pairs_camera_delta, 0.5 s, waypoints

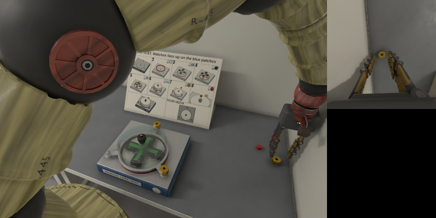R 406 144 686, 2 79 62, -94 -20 29, 42. Base. Camera 1393, -3 -79 -61

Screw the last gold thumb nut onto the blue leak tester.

position x=-2 y=+31 z=+22 rotation rx=+0.0 ry=-0.1 rz=+0.2
